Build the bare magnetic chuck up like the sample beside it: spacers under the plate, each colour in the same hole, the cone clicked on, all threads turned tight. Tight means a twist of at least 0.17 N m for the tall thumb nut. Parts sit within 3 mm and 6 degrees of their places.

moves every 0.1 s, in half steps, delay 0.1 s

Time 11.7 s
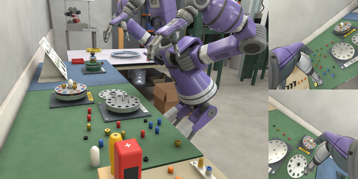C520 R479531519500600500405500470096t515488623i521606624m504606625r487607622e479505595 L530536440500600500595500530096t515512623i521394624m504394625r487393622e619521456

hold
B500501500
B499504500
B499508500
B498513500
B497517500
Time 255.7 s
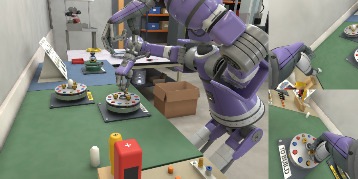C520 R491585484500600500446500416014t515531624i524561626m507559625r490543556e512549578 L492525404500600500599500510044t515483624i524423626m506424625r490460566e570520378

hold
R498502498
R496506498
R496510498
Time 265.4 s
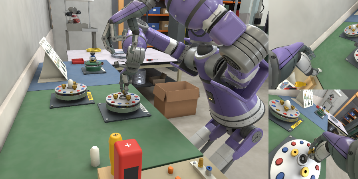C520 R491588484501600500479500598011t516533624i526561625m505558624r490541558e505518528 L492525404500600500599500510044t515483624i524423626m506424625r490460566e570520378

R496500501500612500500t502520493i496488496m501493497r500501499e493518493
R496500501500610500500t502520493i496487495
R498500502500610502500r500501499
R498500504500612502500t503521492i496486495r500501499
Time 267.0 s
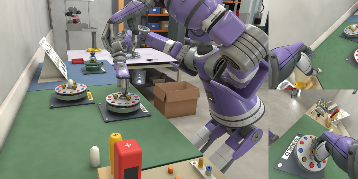C520 R490588484500600501520501402012t514532624i524560625m505559624r490543556e513527574 L492525404501600500599499510044t515483624i524424626m506424625r490460566e570520378

R502498498498506500500
hold
Rt504525490i497485494m500490496
R502498498500494500500t502511497i499493498m500496498
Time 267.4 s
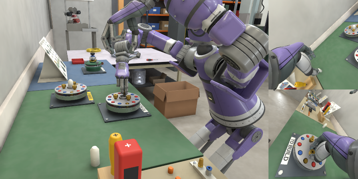C520 R490588484500600500498500400012t515533624i523561625m505559624r490543556e515525575 L492525404501600500599499510044t515483624i524423626m506424625r490460566e570520378

R502496498500488500500t500499500i501500500m500501500e494516501
R502492498500478500500i500501500
R502490498498466500500t500499500i500502500m500502500
R500492498498440502500t500498500i499502500m500502500
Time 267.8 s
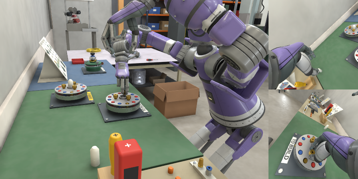C520 R491588484501600500504500400015t514531624i524562626m505560624r490543556e514528575 L492525404501600500599499510044t515483624i524423626m506424625r490460566e570520378

R500498500500412502500t500496500i500505500m500504500r500500501
R498500500500396500500t500495500i500505500m501506500r500498505
R498500498500390498500r500497506
R500500498500392500500t500499500r500498507
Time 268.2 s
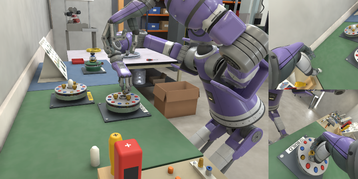C520 R491587484500600500552500414022t514527624i524565625m505564625r490543556e507533566 L492525404500600500599500510044t515483624i524424626m506424625r490460566e570520378

R500502500500392500500r500499505e471502406
R500502500500392500500m501500500r500500504
R498500498502392500500
R498500498502392502500e496482417
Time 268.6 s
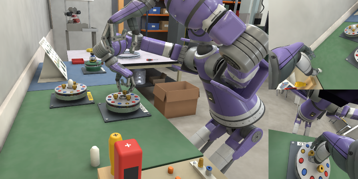C520 R491587484501600499599499487028t515525624i524568625m506568625r490540565e500535547 L492525404500600500599500510044t515483624i524423626m506424625r490460566e570520378

R498500500500390502500r500500501e510448423
R500500502500392502500e519432430
R500498500502394502500e521444446
R498500502502396502500e521454464
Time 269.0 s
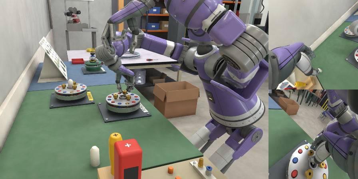C520 R491587483501600499578500563028t515525624i524568625m506568625r490540566e501527530 L492525404500600500599500510044t515483624i524423626m506424625r490460566e570520378

R498500500500392502500
R500500500500394500500e512474501
R500498500500392500500
R500498500500394500500
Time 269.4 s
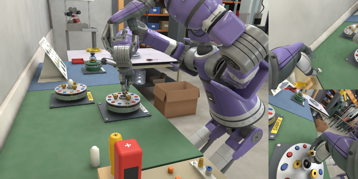C520 R491587484501600500510500599028t515525624i524568625m506568625r490540566e505520526 L492525404501600500599499510044t515483624i524423626m506424625r490460566e570520378

R500500500500394500500e507480543
R500500500500394500500
R500500500498394500500
R500500500498394500500
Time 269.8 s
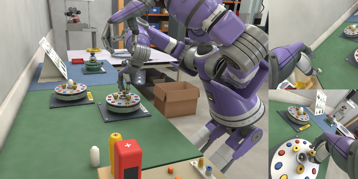C520 R491587484500600500436500577028t515525624i524568625m506568625r490540566e506516535 L492525404500600500599500510044t515483624i524423626m506424625r490460566e570520378

R500500500498394500500e504526599
R502500500500392500500e504548611
R500500502500394500500
R500500502498392500500
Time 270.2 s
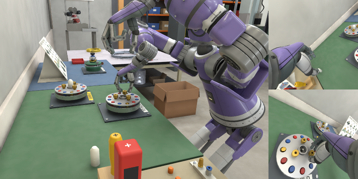C520 R491587483500600500400500508028t515525624i524568625m506568625r490540566e507521554 L492525404500600500599500510044t515483624i524423626m506424625r490460566e570520378

R500500502498398500500
R498500502498430500500e525528562
hold
R498502500498496498500
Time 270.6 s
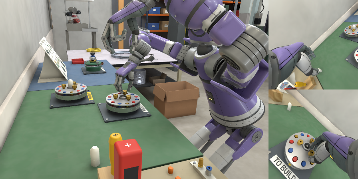C520 R491587484499600501416500446028t515525624i524568625m506568625r490540566e512530573 L492525404500600500599500510044t515483624i524423626m506424625r490460566e570520378

hold
Rt500502500i500498500
R500504500t500505500i500495500m500494501
R500508500500502500500i500495500m500490501
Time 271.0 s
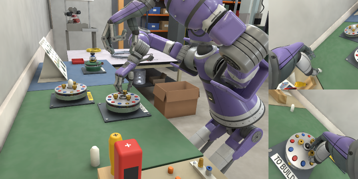C520 R491587484500600500420500441028t515525624i524568625m506568625r490540566e513530574 L492525404500600500599500510044t515483624i524423626m506424625r490460566e570520378

R500508500500504500500t500505500i500495500m500495500
R500504500500508500500t500504500i500494500m500495499
R500502500502540500500t501508498i499496499m500495498r500500499
R500502500502582498500t502517494i498492497m499490496r500500497e473466428
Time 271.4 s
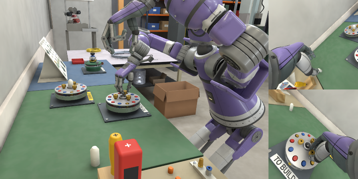C520 R491588484500600500418500443017t514530625i524562626m507562626r490540566e512530574 L492525404500600500599500510044t515483624i524423626m506424625r490460566e570520378

R500502500500604500500t504526490i498489495m499487494
R500500500502610502500t505529488i498486495m499485493r500500497
R500500500502614500500t505533485i497484494m499484492r500500497e476472384
R500500498502612500500t506536482i497482492m499482490
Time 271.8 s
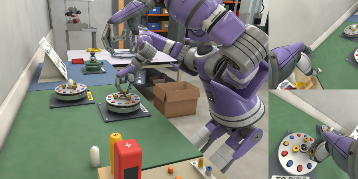C520 R491588484501600500400501508014t514532624i524561625m506560625r490540563e506524556 L492525404501600500599500510044t515483624i524423626m506424625r490460566e570520378

R500500498502610500500t506535483m499482491r500500497e492486406
R500498498502610500500t506534484i497483493m498483491r500500497e500482415
R498498498502612500500t507532485i496486494e509474425
R498498500502610502500t507529487i496487495m497484492r500501498e508486438
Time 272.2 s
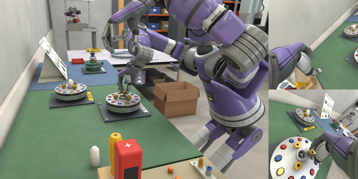C520 R491588484501600500438501579013t512532624i525560625m508560625r490540559e504520535 L492525404500600500599500510044t515483624i524423626m506424625r490460566e570520378

R500498500500608502500t507528488i497487495m500486493r500501498
R500498500500612500500t506527489m501487494e495516475
R500498500500612500500t505526489r500501499
R500498500500608500500t504526489m501488494
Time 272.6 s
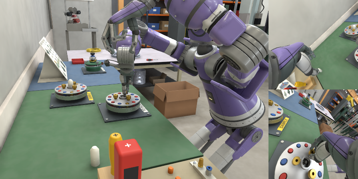C520 R491588484500600500517500599013t515532624i523562625m505559625r490541557e504520526 L492525404501600500599500510044t515483624i524423626m506424625r490460566e570520378

R500498502500610500500
R498498502500610500500t503526489r499501499
R500498502500612500500
R500498504500608500500
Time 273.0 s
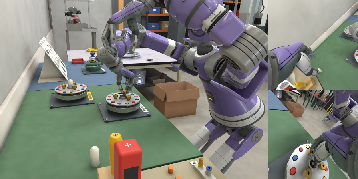C520 R491588483500600500577500564013t515532624i523562625m506559625r490542556e502524529 L492525404500600500599500510044t515483624i524424626m506424625r490460566e570520378

R500498502500612500500
R500498502500612500500e508506594
R502498502500608500500
R502500502500608500500e525508606
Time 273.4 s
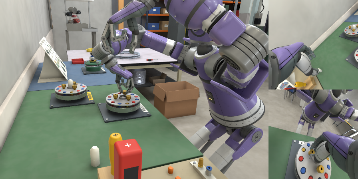C520 R490588483500600501597500477013t515532624i523561625m507559625r489543556e503526545 L492525404500600500599500510044t515483624i524423626m506424625r490460566e570520378

R502500502500610502500t503527489e533512609
R504498502500612502500e537520605
R502500500498608502500t506529488i498486495m498486494
R500500500498606502500
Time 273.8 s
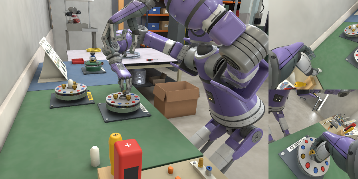C520 R491588484500600501550501414013t511532623i523560625m507560625r489543556e509528566 L492525404500600500599500510044t515483624i524424626m506424625r490460566e570520378

R502498500498574502500
R502498498498530500500
R502498498
Rt507527489
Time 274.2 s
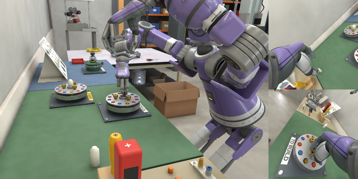C520 R491588484501600500499500400013t513532624i524561625m505559625r489543556e516522574 L492525404500600500599500510044t515483624i524424626m506424625r490460566e570520378

Rt506525490i498488495m500489494
R502496498500496502500t503512497i499494498m500495498e498510504
R502496498500490500500t499500500i500501500m500501500e494518503
R502494498500480500500t500499500e486530498
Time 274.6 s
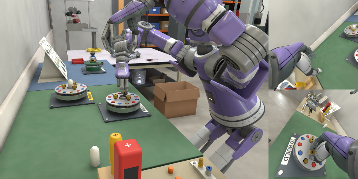C520 R491588484500600500500500400013t513532624i524561625m505559625r489543556e516523574 L492525404501600500599499510044t515483624i524423626m506424625r490460566e570520378

R502490500500468500500t500499499i500502500m500502500e482540498
R500492500500444500500t500499499i500502500m500502500e472544482
R498498500500414500500t500498500i500504500m500504500e461540457
R498502500500396500500t501496500i500505500m500507499r500498504
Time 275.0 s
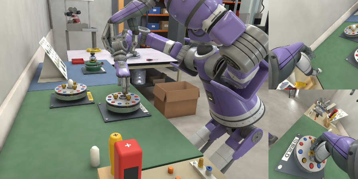C520 R491587484500600500525500403018t513529623i524563625m505562625r489543556e512531573 L492525404500600500599500510044t515483624i524423626m506424625r490460566e570520378

R500502500500394500500t501497501m501506500r501499505
R500500498500394500500t502498500r500500507
R500500498500392500500r500499506e470498402
R500502500502392500500t501500500r500499505
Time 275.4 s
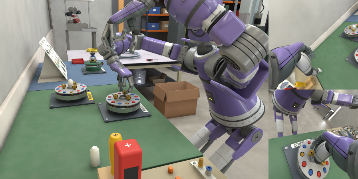C520 R491587484500600499580500440027t514526624i524568625m505568625r490541560e503536557 L492525404500600500599500510044t515483624i524423626m506424625r490460566e570520378

R500500500502394500500e487490410
R500500500502392500500e495480413
R500500498502392502500e508454420
R500500500502392502500e519436430
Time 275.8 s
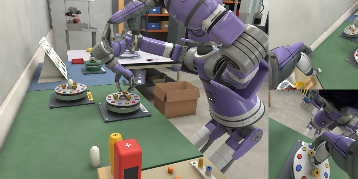C520 R491587484501600499597499524028t515525624i524568625m506569625r490541565e500534538 L492525404500600500599500510044t515483624i524423626m506424625r490460566e570520378

R498500502502392502500e521442444
R498500502502394502500e521452462
R500500500500392502500
R500498500500394502500e512472501
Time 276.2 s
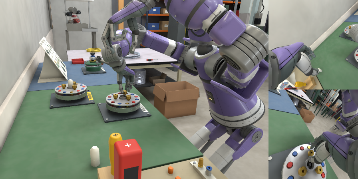C520 R491587484501600500549500587028t515526624i524568625m506569625r490541565e503523526 L492525404501600500599499510044t515483624i524423626m506424625r490460566e570520378

R500498500500392502500
R500500500500392500500
R500500500500396500500e507482541
R500500502500396500500
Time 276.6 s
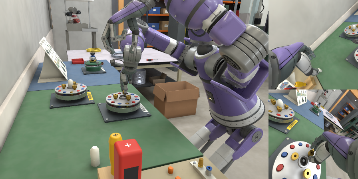C520 R491587484500600500472500596028t515526624i524568625m506569625r490541565e505518529 L492525404500600500599500510044t515483624i524423626m506424625r490460566e570520378

R500500502500394500500
R500500500498392500500
R500500500498394500500e506520596
R500500500500394500500e505544607
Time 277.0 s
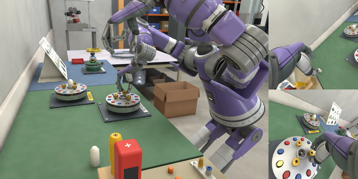C520 R491587484500600500417500556028t515526624i524568625m506569625r490541565e506517543 L492525404500600500599500510044t515483624i524423626m506424625r490460566e570520378

R500500500500392500500
R500502502498394498500
R500500502498396498500
R498500502498426500500
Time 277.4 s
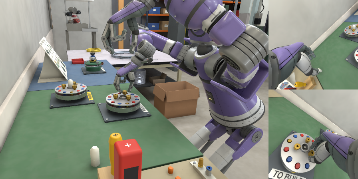C520 R491587483500600501402500480028t515526624i524568625m506569625r490541565e509526566 L492525404500600500599500510044t515483624i524423626m506424625r490460566e570520378

R496500500498470500500
hold
R500500500
Rm500499500
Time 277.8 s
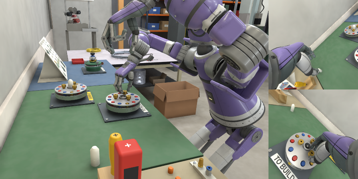C520 R491587483500600500420500440028t515526624i524568625m506569625r490541565e512530574 L492525404500600500599500510044t515483624i524424626m506424625r490460566e570520378

R500504500t500506500i500494500m500493500
R500508500500502500500i500495500m500495500
R500508500500504500500t501511498i499495499m500495498r500500499
R500504500500506500500t503524491i498490496m500490495r500500497
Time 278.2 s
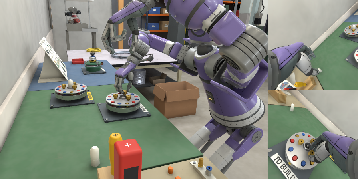C520 R491587484500600500419500441020t515529624i524564625m506564625r490541565e512531574 L492525404500600500599500510044t515483624i524423626m506424625r490460566e570520378

R500502500500536500500t504536483i498484494m499484492e490480470
R498500500500578500500t504535483i498484494r500500497
R496500500502604500500i498483494m499483493r500500497
R496500500502612500500m500483492e470464387
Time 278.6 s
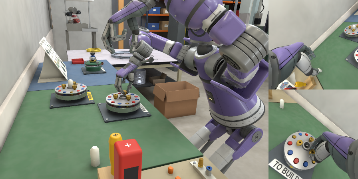C520 R491588484501600500406501466013t516534623i524561624m505562624r490541562e510528567 L492525404500600500599500510044t515483624i524423626m506424625r490460566e570520378

R498500500502612502500t504534483r500501497
R498500500502612502500r500501497
R498500502502612500500e490488404
R498500502502612498500r500501498e501480413
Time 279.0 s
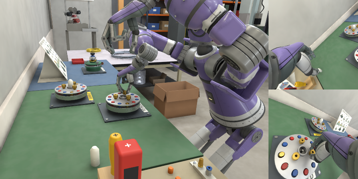C520 R491588483500600499411500546012t514533623i524560624m505561624r490542559e504523545 L492525404500600500599500510044t515483624i524423626m506424625r490460566e570520378

R500500502502612498500e512468423
R500500502502612500500
R500500502502610500500e501504458
R500500502500612500500
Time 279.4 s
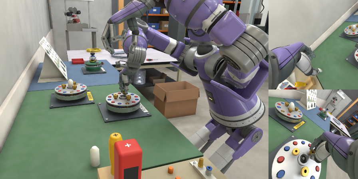C520 R491588483500600500472500596012t513533623i525559624m505562624r490542557e505518529 L492525404501600500599499510044t515483624i524424626m506424625r490460566e570520378

R502500502500612500500t508534483r500501499
R502500502500610500500
R502500502500610500500e493514521
R502500502498612500500
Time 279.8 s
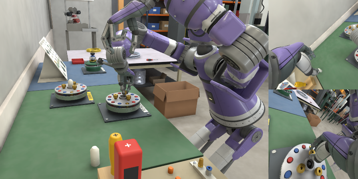C520 R490588483500600500552500586012t514533623i525560624m505561624r490543556e504523525 L492525404501600500599499510044t515483624i524423626m506424625r490460566e570520378

R502500502498612500500
R502500500498610498500
R504500500498612500500
R504500500498610500500e506508594
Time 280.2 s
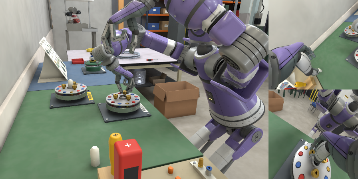C520 R490588484500600501598500520012t515533623i525560624m505561624r490543556e502525535 L492525404500600500599500510044t515483624i524423626m506424625r490460566e570520378

R502500500498612500500e515512607
R502500498498610500500e521518607
R502500498500612500500e531512607
R502500498498612500500e536518601
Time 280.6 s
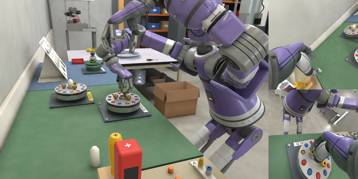C520 R490588484500600501582501443012t515533623i525560624m505561624r490543556e505526555 L492525404501600500599499510044t515483624i524423626m506424625r490460566e570520378

R502500498498608502500e542504586
R502500498498608502500i496484493
R502498496498578500500
R500498496498534500500
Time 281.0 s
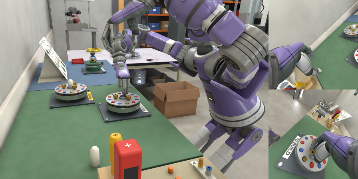C520 R491588484500600501524501403012t515533623i525560624m505561624r490543556e514525573 L492525404501600500599499510044t515483624i524423626m506424625r490460566e570520378

R500498496498510500500
hold
hold
R500498496500498502500t506534484i497485493m500485492
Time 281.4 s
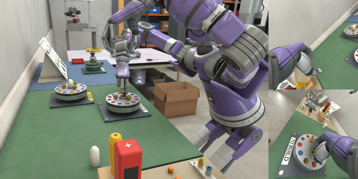C520 R491588484501600500498500400012t515533623i524560624m505561624r490543556e516523574 L492525404501600500599500510044t515483624i524423626m506424625r490460566e570520378

R500496496500492502500t503517494i498493497m500492497
R500496496500486500500t500499500i500500501m501500500e492518501
R500492496500476500500i500501500m500501500e484536500
R500490498500462500500t500499500i500502500m500502500e478544495
